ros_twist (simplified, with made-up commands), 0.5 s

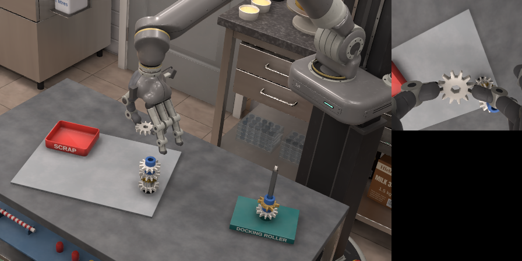R 663 -128 147, 0 0 -100, -16 99 0, 46, tips 0 -37 160, 30 97 176, 0 32 161, -30 95 176. Camera 1533 1015 1154, -56 -60 -57, -78 62 10

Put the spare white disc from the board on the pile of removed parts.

twist: {linear: {x: 0.038, y: 0.073, z: 0.017}, angular: {x: 0.01, y: 0.00, z: -0.71}}
gripper: {position: 0.031}
thumb: {thumb_x: 0.000, thumb_y: 0.000, thumb_z: 0.000}
index: {index_x: 0.000, index_y: 0.000, index_z: 0.000}
middle: {middle_x: 0.000, middle_y: 0.000, middle_z: 0.000}
ring: {ring_x: 0.000, ring_y: 0.000, ring_z: 0.000}
